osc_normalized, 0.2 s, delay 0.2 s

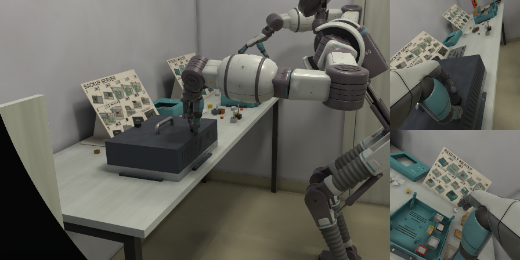R 581 -464 1013, 0 0 -100, 100 0 0, 119, tips 21 -28 143, 30 144 145, 6 145 145. L 523 599 918, 3 -4 -100, -67 74 -5, 21, tips 19 -30 152, 25 -88 155, 9 -55 86. Base. Camera -36 1877 1325, 38 -88 -29, -92 -39 -4

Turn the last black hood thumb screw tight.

[0.000, 0.000, 0.000, 0.000, 0.000, 0.000, -1.00, 0.000, 0.000, 0.000, 0.000, 0.000, 0.000, 0.000, 0.000, 0.000, -0.005, -0.001, 0.001, -0.003, -0.010, 0.186, 0.67, 0.000, 0.000, 0.000, -0.007, 0.001, -0.003, 0.000, 0.000, 0.000, 0.000, 0.000, 0.000]
